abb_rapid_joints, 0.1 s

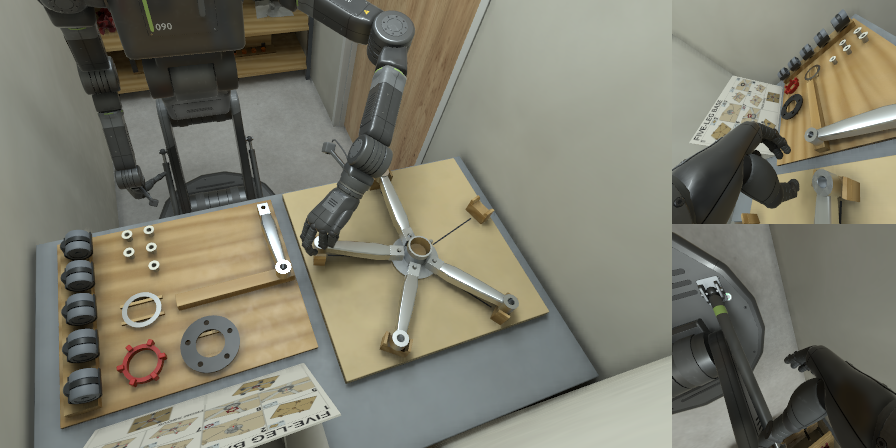R joints -21 5 -3 57 6 -65 60, -42 -210 488, -65 53 -54, 3 -69 -72, 96, tips 15 -12 123, 21 106 124, 4 106 125, -12 107 122, -28 104 102. L joints 82 45 -96 75 115 -37 -55, 593 197 960, 23 -5 -97, -40 91 -14, 38, tips 15 -20 124, 24 -73 125, 6 -73 125, -10 -40 66, -22 -39 60. Torso joints 364. Base. Camera 1029 0 1776, -49 25 -84, 30 95 11
T_ROB_R: MoveAbsJ [-21.0,4.6,-3.0,56.8,6.2,-65.5,60.3], vmax, fine, tool0;
T_ROB_R: g_MoveTo 96.0;
T_ROB_R: Set_thumb [15.1,-12.1,123.1];
T_ROB_R: Set_index [21.1,105.7,124.2];
T_ROB_R: Set_middle [4.0,106.4,125.3];
T_ROB_R: Set_ring [-12.5,106.7,121.6];
T_ROB_R: Set_little [-28.0,104.4,102.2];
T_ROB_L: MoveAbsJ [81.8,44.6,-95.7,74.5,115.3,-37.0,-55.0], vmax, fine, tool0;
T_ROB_L: g_MoveTo 37.8;
T_ROB_L: Set_thumb [15.3,-20.3,124.1];
T_ROB_L: Set_index [23.8,-73.2,125.4];
T_ROB_L: Set_middle [6.4,-73.1,125.1];
T_ROB_L: Set_ring [-9.8,-40.3,65.8];
T_ROB_L: Set_little [-21.5,-38.8,59.8];
Set_torso [364.1];
Set_base [0.0,0.0,0.0];

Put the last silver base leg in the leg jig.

T_ROB_R: MoveAbsJ [-21.1,4.6,-3.0,57.0,6.2,-65.6,60.3], vmax, fine, tool0;
T_ROB_R: Set_thumb [14.9,-12.0,123.1];
T_ROB_R: Set_index [21.1,105.6,124.3];
T_ROB_R: Set_middle [3.9,106.3,125.3];
T_ROB_R: Set_ring [-12.6,106.7,121.6];
T_ROB_R: Set_little [-28.2,104.3,102.2];
T_ROB_L: MoveAbsJ [80.5,43.9,-94.7,79.4,119.4,-41.1,-65.1], vmax, fine, tool0;
T_ROB_L: Set_thumb [15.5,-20.6,124.0];
T_ROB_L: Set_index [23.8,-72.6,125.4];
T_ROB_L: Set_middle [6.4,-73.0,125.1];
T_ROB_L: Set_ring [-9.8,-40.3,65.7];
T_ROB_L: Set_little [-21.3,-38.7,59.8];
Set_base [-0.1,0.2,0.0];
